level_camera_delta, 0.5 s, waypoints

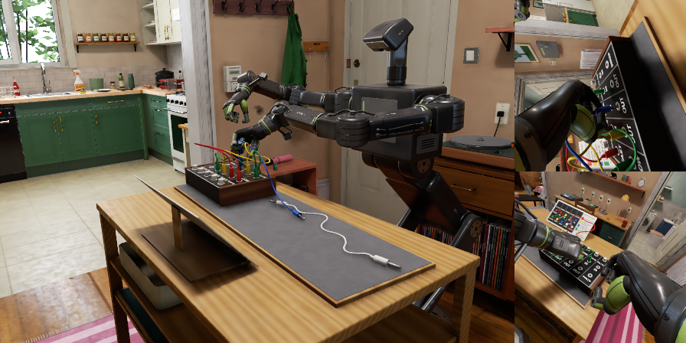R -71 251 1563, 16 91 -39, -67 -19 -72, 13, tips 17 27 106, 17 67 107, 6 44 75, -10 40 66, -21 39 60. L -75 343 1366, -39 71 -58, 82 -1 -57, 2, tips 18 -34 106, 18 -57 109, 7 -44 67, -10 -40 60, -21 -40 54. Base. Camera 450, -1 27 96, 100 3 0

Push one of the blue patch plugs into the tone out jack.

R500500500500500500501t500500500i500500500m500500500r500500500l500500500 L499508497499500500498t502482491i504519488m500499496r499498497l500499498 B500500500
